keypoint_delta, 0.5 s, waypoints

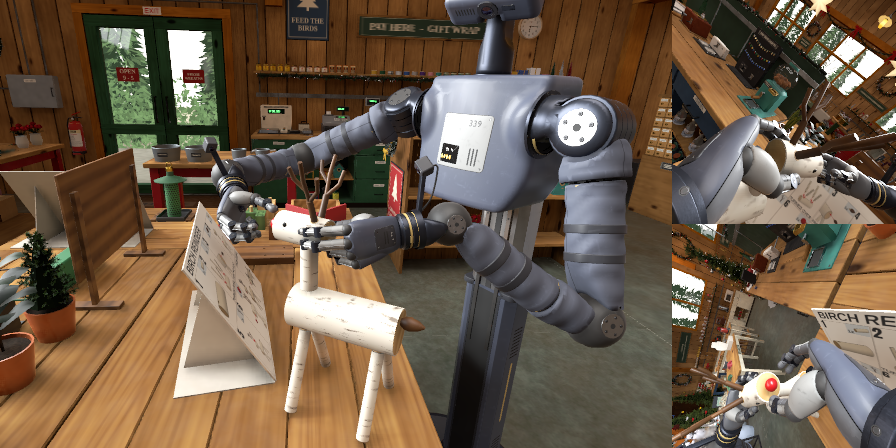R -131 235 692, 84 0 -54, -48 49 -73, 42, tips 15 18 124, 24 75 125, 6 76 125, -10 41 66, -21 39 59. L -27 233 627, -85 20 49, 50 3 87, 46, tips 15 -16 124, 24 -77 126, 6 -77 125, -10 -43 56, -22 -42 51. Base. Camera 562, 1 33 94, 100 -2 0

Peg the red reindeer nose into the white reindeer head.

R466478559503498503499503496t500499501i500501500m500501500r500500500l500500500 L505501504482497477502500500t505456484i497523495m500521493r500501500l500500500 B500500500
